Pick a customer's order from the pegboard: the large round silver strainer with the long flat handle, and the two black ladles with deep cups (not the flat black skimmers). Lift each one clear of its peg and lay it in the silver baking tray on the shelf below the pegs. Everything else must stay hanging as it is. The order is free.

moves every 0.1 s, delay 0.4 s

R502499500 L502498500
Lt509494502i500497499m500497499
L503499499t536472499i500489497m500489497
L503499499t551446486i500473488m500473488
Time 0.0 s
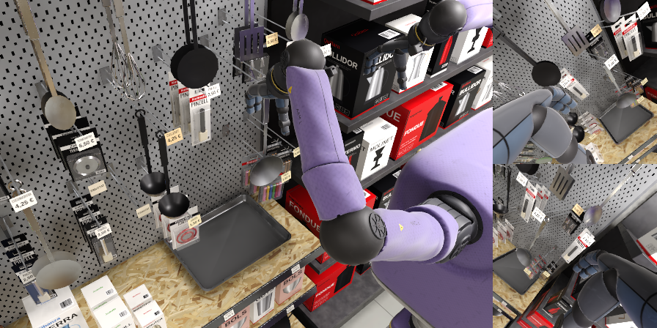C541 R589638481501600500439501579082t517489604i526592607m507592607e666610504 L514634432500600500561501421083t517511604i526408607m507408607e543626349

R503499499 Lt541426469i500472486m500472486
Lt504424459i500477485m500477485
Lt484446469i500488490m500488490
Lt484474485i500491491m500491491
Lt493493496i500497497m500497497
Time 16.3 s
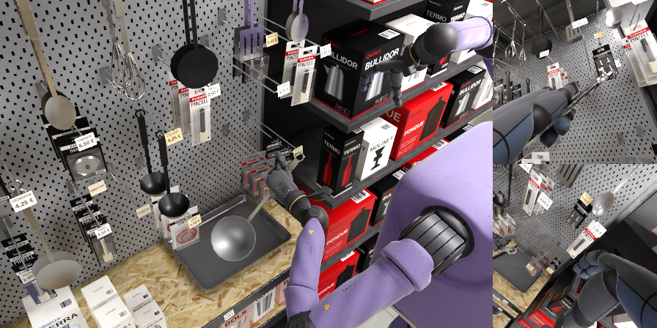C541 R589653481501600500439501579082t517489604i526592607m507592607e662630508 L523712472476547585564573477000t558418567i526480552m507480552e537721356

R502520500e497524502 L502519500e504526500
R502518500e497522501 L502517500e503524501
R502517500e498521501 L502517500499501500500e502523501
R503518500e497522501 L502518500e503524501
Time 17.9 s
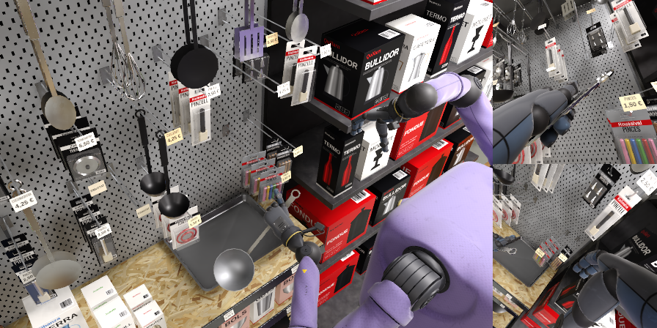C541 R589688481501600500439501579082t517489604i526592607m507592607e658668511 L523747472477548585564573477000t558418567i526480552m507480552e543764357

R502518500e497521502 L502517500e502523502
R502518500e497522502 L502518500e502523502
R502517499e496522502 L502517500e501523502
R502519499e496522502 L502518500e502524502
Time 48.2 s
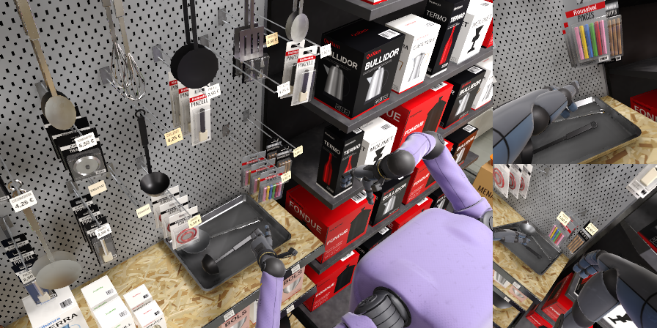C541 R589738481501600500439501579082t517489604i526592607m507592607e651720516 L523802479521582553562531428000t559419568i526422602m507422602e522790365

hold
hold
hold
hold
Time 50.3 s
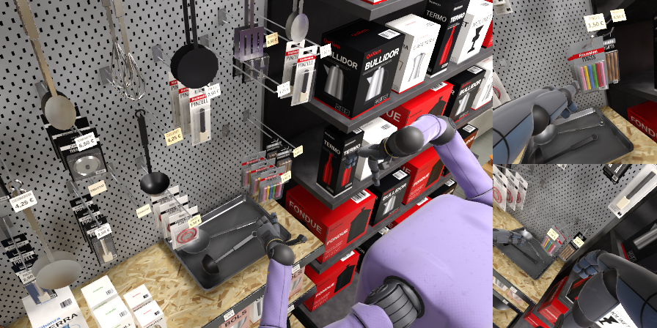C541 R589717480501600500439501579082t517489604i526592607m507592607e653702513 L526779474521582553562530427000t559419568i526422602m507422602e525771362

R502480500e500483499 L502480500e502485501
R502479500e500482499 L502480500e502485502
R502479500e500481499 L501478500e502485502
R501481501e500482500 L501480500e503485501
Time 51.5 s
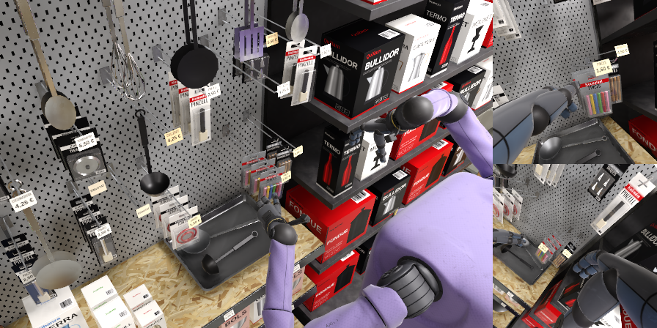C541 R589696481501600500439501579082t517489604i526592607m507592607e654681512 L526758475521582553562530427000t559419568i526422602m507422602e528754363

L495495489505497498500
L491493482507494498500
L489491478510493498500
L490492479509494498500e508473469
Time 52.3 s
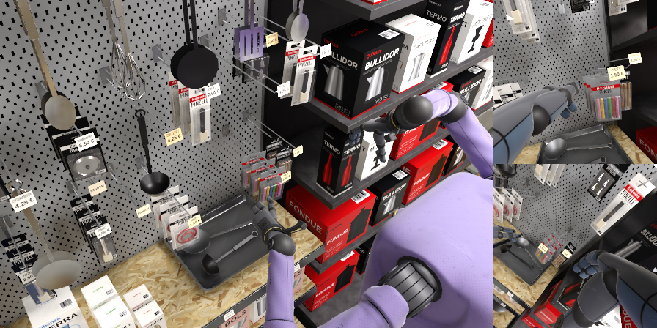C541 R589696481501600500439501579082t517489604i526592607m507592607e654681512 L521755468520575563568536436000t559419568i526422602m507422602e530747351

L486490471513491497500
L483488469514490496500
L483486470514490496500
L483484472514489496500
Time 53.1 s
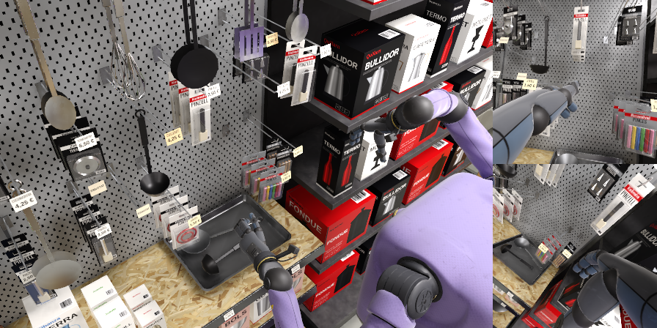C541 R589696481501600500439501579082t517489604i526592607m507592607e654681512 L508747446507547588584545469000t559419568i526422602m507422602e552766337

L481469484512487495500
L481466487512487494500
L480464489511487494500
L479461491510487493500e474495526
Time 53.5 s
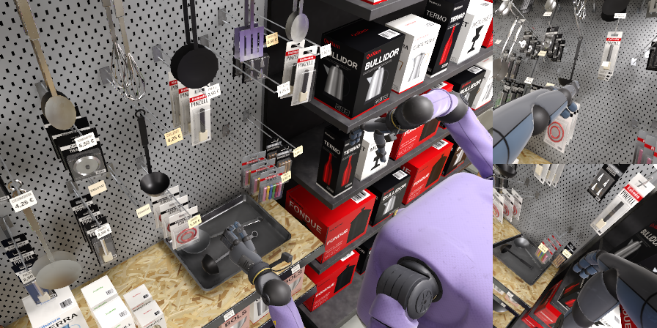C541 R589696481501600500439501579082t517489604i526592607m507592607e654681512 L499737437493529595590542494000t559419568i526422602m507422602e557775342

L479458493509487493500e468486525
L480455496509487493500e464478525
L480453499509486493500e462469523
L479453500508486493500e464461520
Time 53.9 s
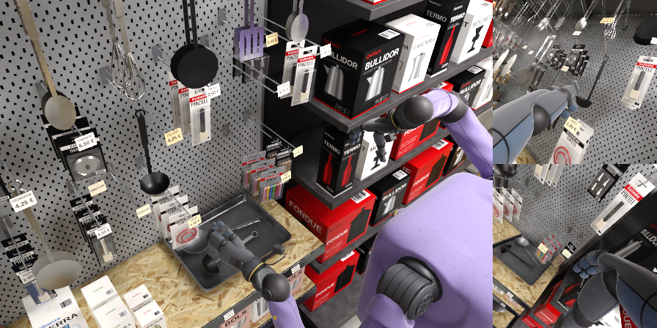C541 R589696481501600500439501579082t517489604i526592607m507592607e654681512 L488722431476514596593533519000t559419568i526422602m507422602e549778353

L479454501507487492500
L479458505507489493500
L478464509506490495500
L476470515505492496500
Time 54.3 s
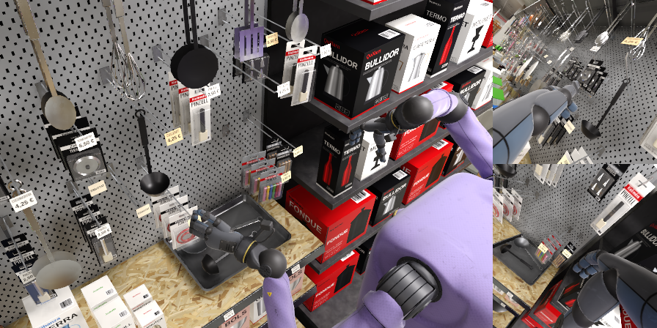C541 R589696481501600500439501579082t517489604i526592607m507592607e654681512 L478702430458505591590518541000t559419568i526422602m507422602e533765363

L473475522504494497500
L472481530503496498500
L473487535502497499500
L474492536
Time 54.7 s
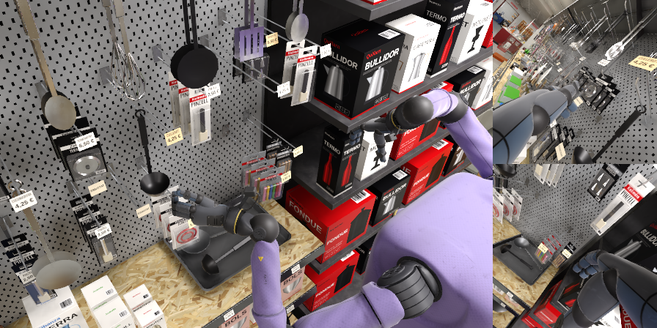C541 R589696481501600500439500579082t517489604i526592607m507592607e654681512 L468687433445502584584505555000t559419568i526422602m507422602e525751370

L474495536e500486535
L476496534e501484531
L479496530
L484497524
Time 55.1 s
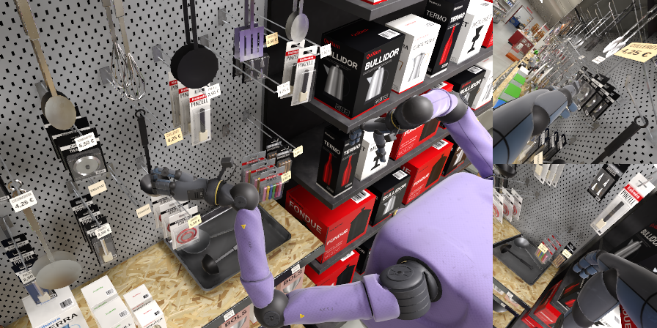C541 R589696481501600500439501579082t517489604i526592607m507592607e654681512 L453679447439501579579499561000t559419568i526422602m507422602e520741393

L490498517
L495498509
L500498503
L502498500
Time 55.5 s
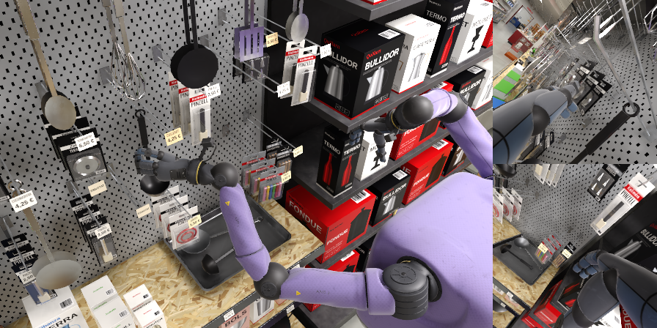C541 R589696481501600500439501579082t517489604i526592607m507592607e654681512 L443678460439501579579500561000t559419568i526422602m507422602e520735403

hold
hold
hold
hold
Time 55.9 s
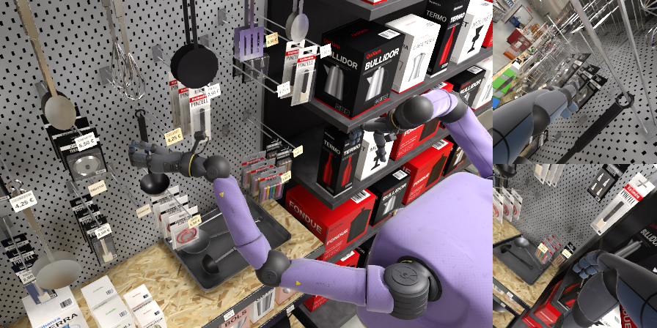C541 R589696481501600500439501579082t517489604i526592607m507592607e654681512 L439678465439500580580500561000t559419568i526422602m507422602e521732408

L503498499
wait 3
L496498509i500515497m500515497
L490498518
L488498524501499500500i500515497m500515497
L487498523i500514495m500514495
L490498517i500513494m500513494
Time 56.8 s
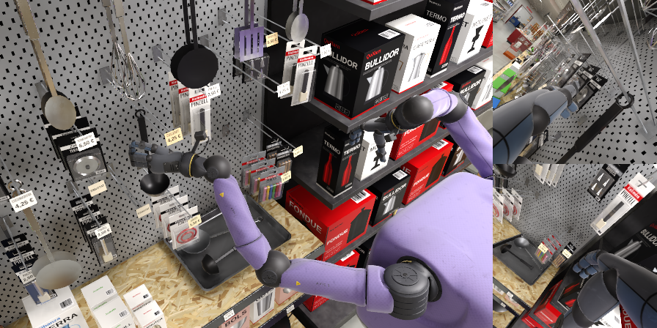C541 R589696481501600500439501579082t517489604i526592607m507592607e654681512 L439678466439500580580500561000t559419568i526422602m507422602e522731409

L494498510i500513493m500513493
L499498504i500512492m500512492
L502498501i500511491m500511491
Li500512490m500512490
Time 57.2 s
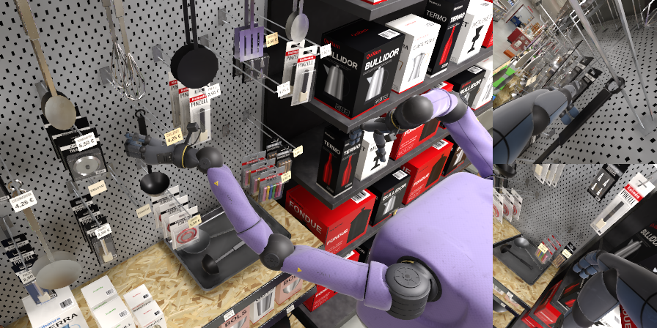C541 R589696481501600500439501579082t517489604i526592607m507592607e654681512 L432678476439500579579499561000t559419568i526442597m507442597e525723418

Li500512489m500512489
Li500512487m500512487
Li500503497m500503497
Lt499500500i500500499m500500499
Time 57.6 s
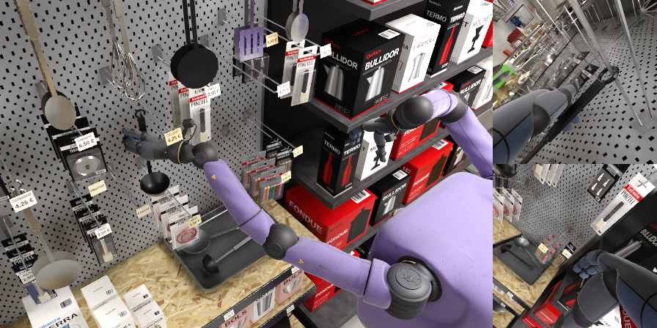C541 R589696481501600500439501579082t517489604i526592607m507592607e654681512 L431678478439500579579499561000t559419568i526456587m507456587e526720420

Li500501498m500501498
Lt498499500i500502496m500502496
Lt497499499i500502494m500502494
Lt496498499i500502492m500502492
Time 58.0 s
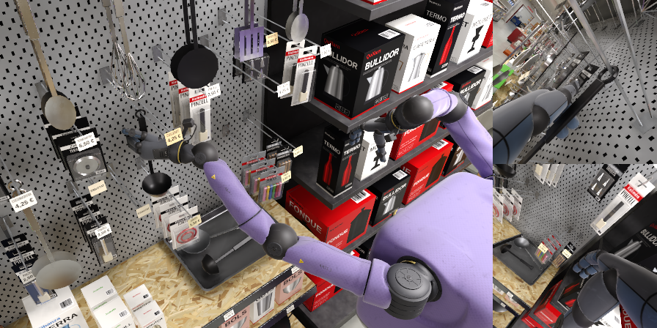C541 R589696481501600500439501579082t517489604i526592607m507592607e654681512 L431678478439500579579499561000t559419568i526468576m507468576e526720420

Li500502492m500502492
Lt496498499i500502491m500502491
Li500501491m500501491
Li500501491m500501491
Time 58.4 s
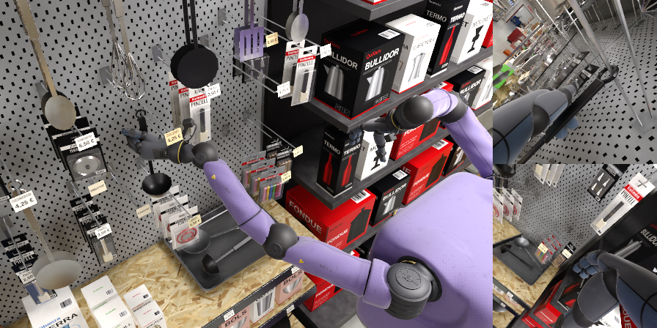C541 R589696481501600500439501579082t517489604i526592607m507592607e654681512 L431678478439500579579499561000t556418568i526468573m507468573e526720420

Lt498499500i500501491m500501491
Li500501491m500501491
Li500500491m500500491
Li500500491m500500491
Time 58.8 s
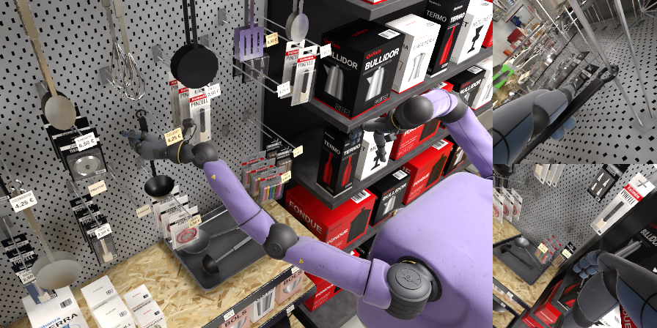C541 R589696481501600500439501579082t517489604i526592607m507592607e654681512 L431678478439500579579499561000t552416567i526472566m507472566e526720420

Li500500491m500500491
Li500499491m500499491
Lt501501500i500499491m500499491
Lt504502501m500499491
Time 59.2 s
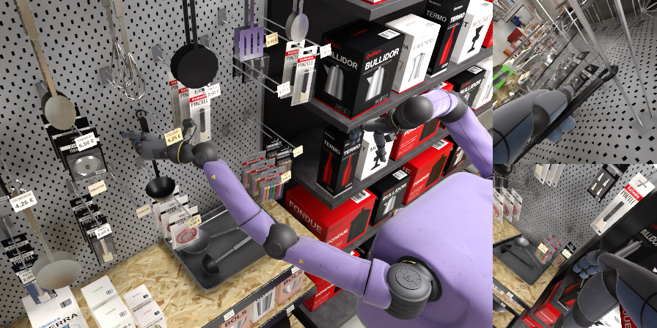C541 R589696481501600500439501579082t517489604i526592607m507592607e654681512 L431678478439500579579499561000t551415567i526476561m507476561e526720420

Lt506503501i500498493m500499491
Lt507503501m500498491
Lm500498491
hold
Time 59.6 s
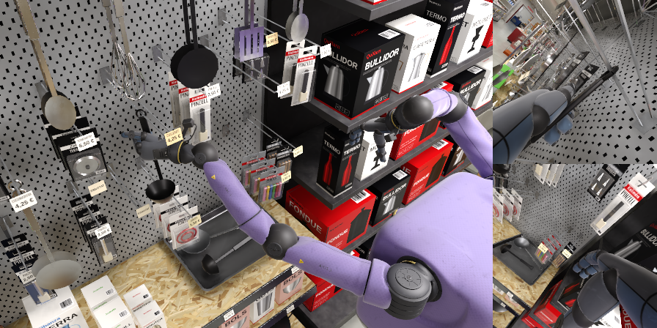C541 R589696481501600500439501579082t517489604i526592607m507592607e654681512 L431678478439500579579499561000t551415567i526478556m507478556e526720420

hold
L503495497500498501500
L504493492500496501500
L510494485500495500500
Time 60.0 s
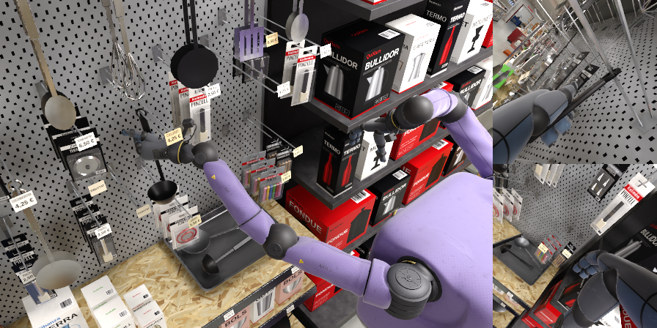C541 R589696481501600500439501579082t517489604i526592607m507592607e654681512 L431678478439500579579499561000t558418567i526480553m507480553e526720420

L516497478499495500500e493518485
L520498475499494500500e493520482
L521498473500494500500
L522498474500494500500
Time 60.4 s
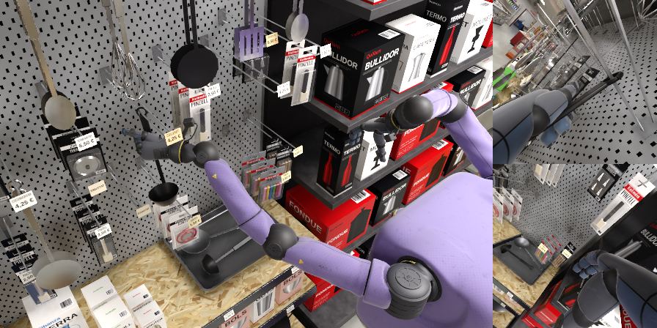C541 R589696481501600500439501579082t517489604i526592607m507592607e654681512 L431677476436499577577500564000t558418567i526480553m507480553e525721419

L521498474499493500500
L521498473499493500500
L520498474500494500500
L518498477500495500500
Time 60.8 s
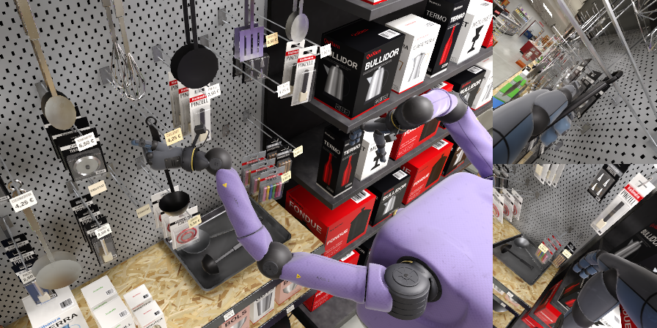C541 R589696481501600500439501579082t517489604i526592607m507592607e654681512 L440677463428499570570500572000t558418567i526480553m507480553e522732410

L516498481500496500500e498504488
L512496486499497500500
L510494490
L509494492
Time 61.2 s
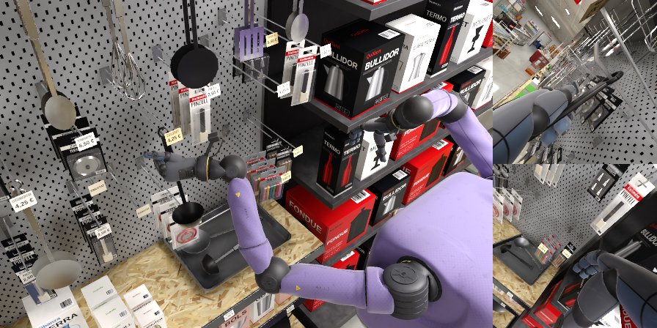C541 R589696481501600500439501579082t517489604i526592607m507592607e654681512 L447677452423499563563500577000t558418567i526480553m507480553e521736405

L508495492
L508496492
L509498492
L508503493
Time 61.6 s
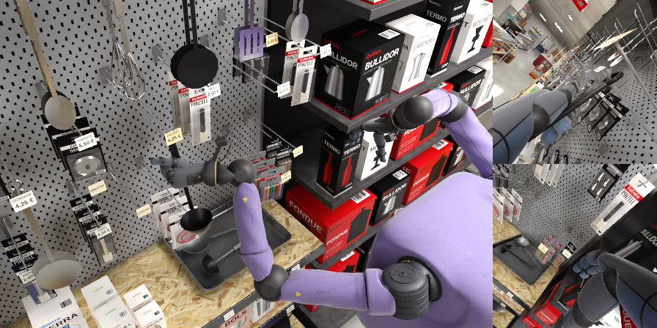C541 R589696481501600500439501579082t517489604i526592607m507592607e654681512 L451675446421500561561501579000t558418567i526480553m507480553e520737400

L507507494
L509509491
L513509486
L520513483499502501500e502515474
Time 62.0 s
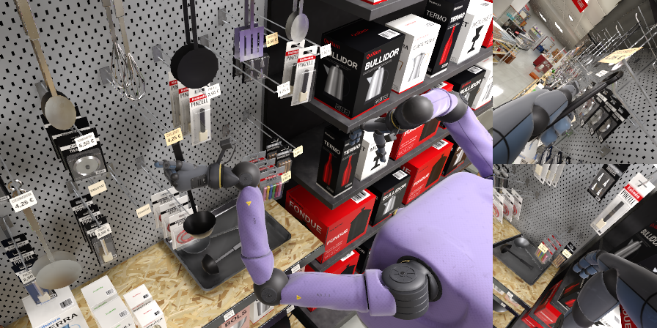C541 R589696481501600500439501579082t517489604i526592607m507592607e654681512 L454676443421500561561501579000t558418567i526480553m507480553e520739397

L527519485498504503500e504520466
L530529496496506506500e509527465
L530538508495508508500e514531466
L529542514494510509500
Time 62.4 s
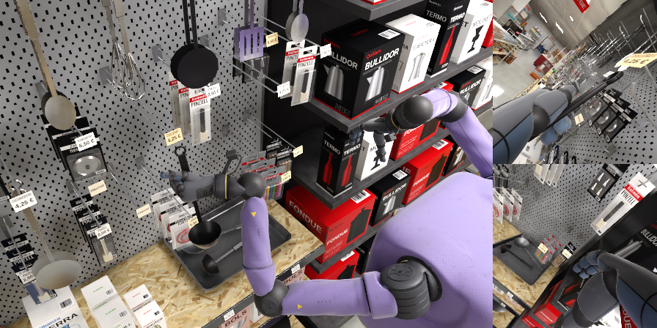C541 R589696481501600500439501579082t517489604i526592607m507592607e654681512 L459681437421499562562502579000t558418567i526480553m507480553e521745389

L528542515492511508500
L527542515491511507500e518522470
L527542515491511506500e518517471
L526543516490512504500e518514474
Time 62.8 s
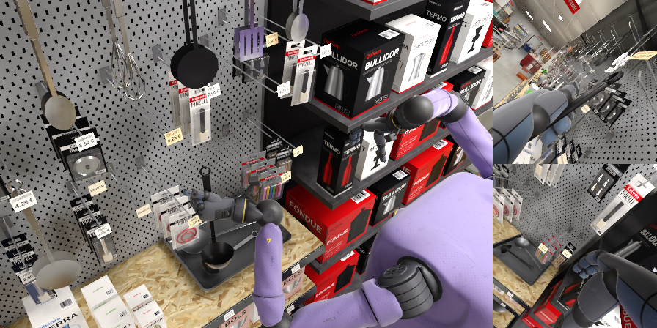C541 R589696481501600500439501579082t517489604i526592607m507592607e654681512 L472697439430495571570514570000t558418567i526480553m507480552e526757374

L525542516488512503500e516510477
L524543517488512503500e515508479
L524542517488512503500e513506482
L524542517488512503500e512505484
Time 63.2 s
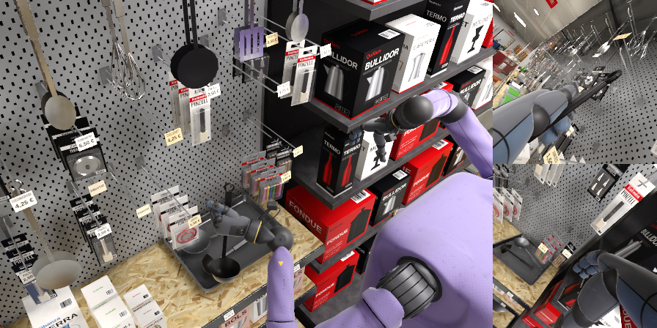C541 R589696481501600500439501579082t517489604i526592607m507592607e654681512 L484717446443500582579530554000t558418567i526480553m507480552e535766361

L525542517488513503500e511503487
L525542516488513503500e509503489
L525543516488512503500e507503493
L524542517488512503500e504502496
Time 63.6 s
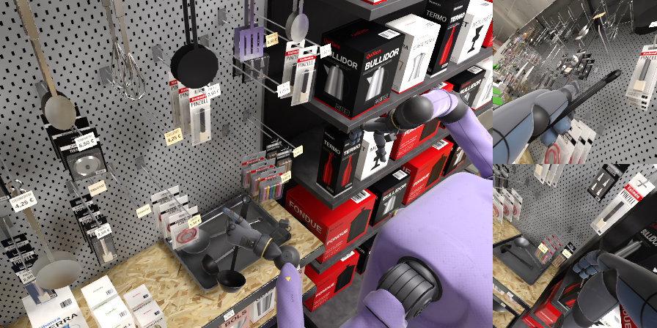C541 R589696481501600500439501579082t517489604i526592607m507592607e654681512 L494737453459514590585542532000t558418567i526480553m507480552e541769353

L524541517488512504500e503502499
L524542517488512504500e502503501
L524542517488512503500e500503504
L524542517488512503500e498503506
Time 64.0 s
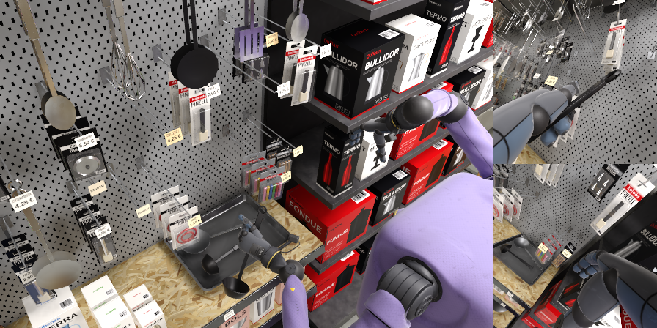C541 R589696481501600500439501579082t517489604i526592607m507592607e654681512 L505756461475529593586550508000t558418567i526480553m507480552e545771350

L524542517488512503500e497504509
L524541518488512503500e495504512
L522541519487512503500e493503516
L517540524487512502500e489502523
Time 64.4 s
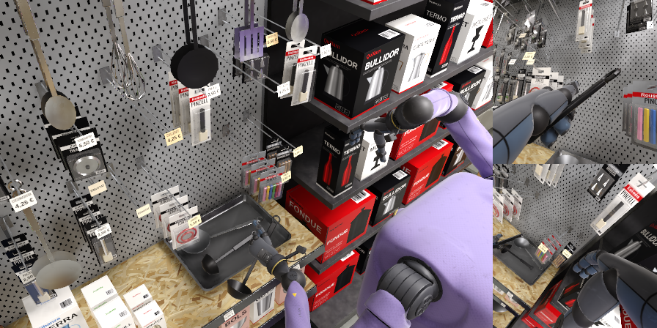C541 R589696481501600500439501579082t517489604i526592607m507592607e654681512 L516777469490544589583553483000t558418567i526480553m507480552e545773351

L512538529487512501500e484500531
L504534535487510501500e479496540
L496529540487509500500
L489524543487508498500
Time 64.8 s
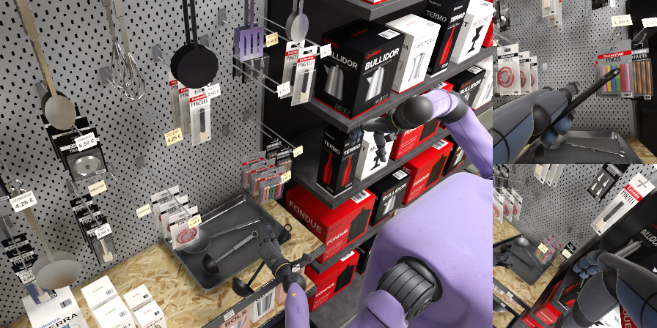C541 R589696481501600500439500579082t517489604i526592607m507592607e654681512 L525796478504560580575551458000t558418567i526480553m507480552e543775359

L485521543488506498500
L483520538491505499500
L483522533492504499500
L485523526494504500500
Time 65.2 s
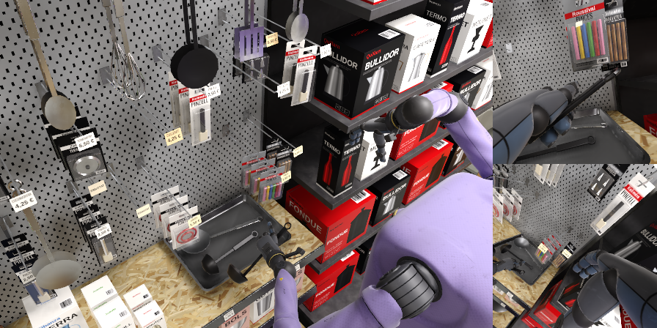C541 R589696481501600500439501579082t517489604i526592607m507592607e654681512 L525811495515574566568540439000t558418567i526480553m507480553e534772379

L488522520496503501500
L492518513497502501500
L495512508
L498505503
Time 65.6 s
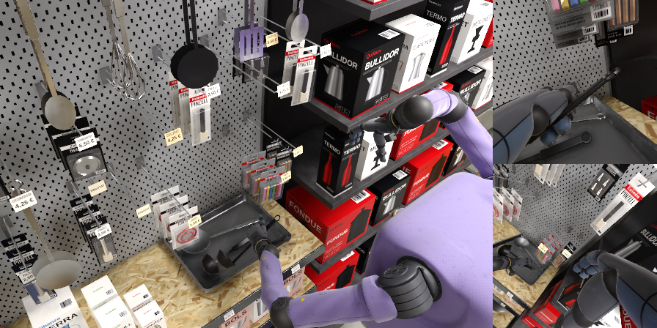C541 R589696481501600500439500579082t517489604i526592607m507592607e654681512 L518821509521580556564532430000t558418567i526480553m507480553e531768396

hold
hold
L503504499
L504510499
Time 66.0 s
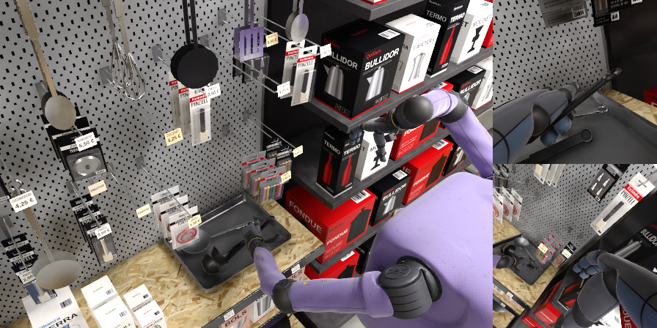C541 R589696481501600500439501579082t517489604i526592607m507592607e654681512 L514829514522582553562530427000t558418567i526480553m507480553e534767409

L504512499
L504512499500499500500
L504510500500499499500
L504508499
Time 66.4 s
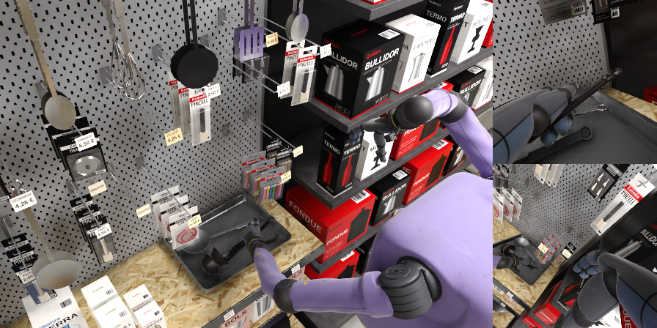C541 R589696481501600500439501579082t517489604i526592607m507592607e654681512 L515831514522582553562530428000t558418567i526480553m507480553e535769410

L502503499
L502500500
hold
hold
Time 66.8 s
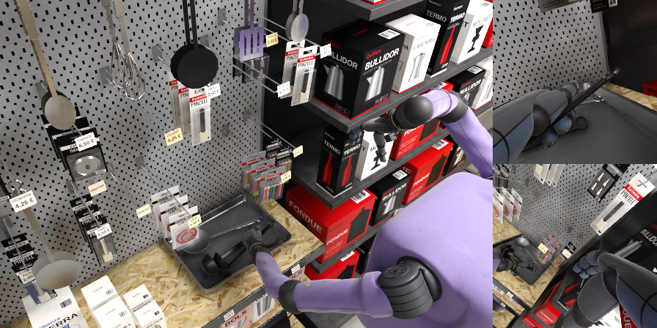C541 R589696481501600500439501579082t517489604i526592607m507592607e654681512 L516837514522582553563529428000t558418567i526480553m507480553e539772412

L501498499
hold
L501498499
L500499499
hold
L502498499
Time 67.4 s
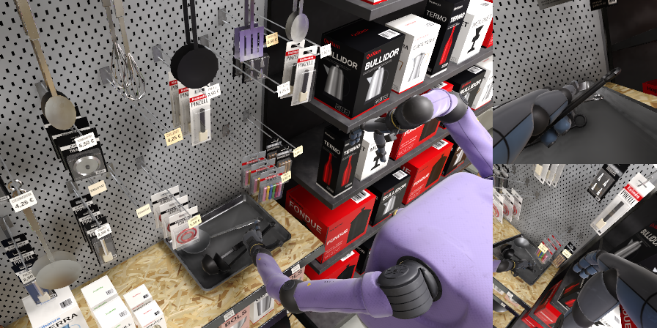C541 R589696481501600500439501579082t517489604i526592607m507592607e654681512 L516837514522582553563529428000t558418567i526480553m507480553e539772412

hold
hold
Li500498498m500498498
Li500491524m500491524
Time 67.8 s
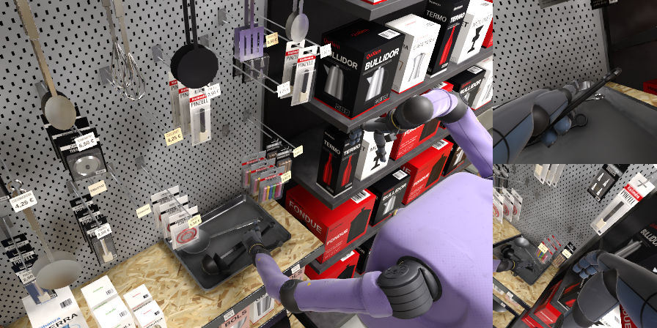C541 R589696481501600500439501579082t517489604i526592607m507592607e654681512 L516837514522582553563529428000t558418567i526480553m507480553e539772412

Li500465545m500465545
Li500448546m500448546
hold
Lm500468509
Li500485501m500485501
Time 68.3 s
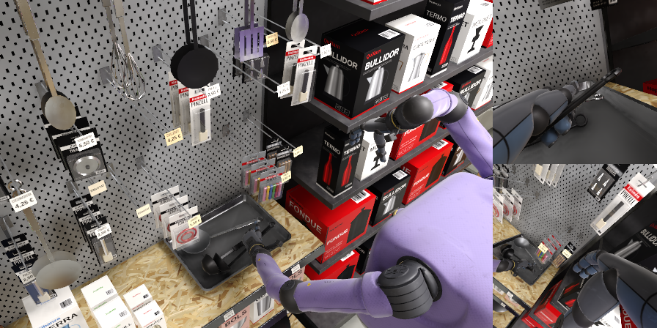C541 R589696481501600500439501579082t517489604i526592607m507592607e654681512 L516837514522582553563529428000t558418568i526477563m507477563e539772412

Li500492500m500492500
hold
hold
hold
